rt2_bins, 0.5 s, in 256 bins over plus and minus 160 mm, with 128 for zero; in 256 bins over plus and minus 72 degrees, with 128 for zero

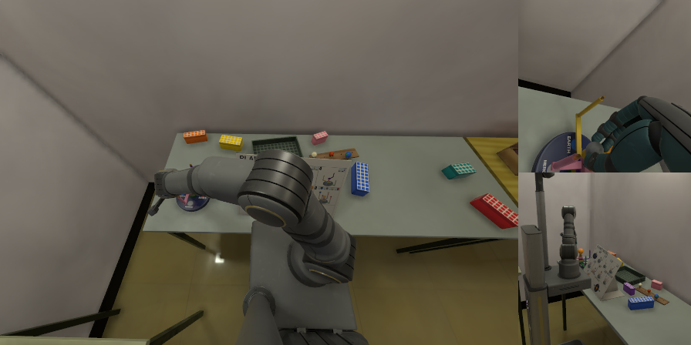R 262 476 178, 0 0 -100, 67 74 0, 12, tips 13 24 105, 18 49 106, 3 49 105. Base. Camera 7 162 752, 52 1 -86, 2 -100 0

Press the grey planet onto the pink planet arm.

0 129 130 123 124 139 129 255 128 128 128 128 128 128 128 128 128 128 128 128
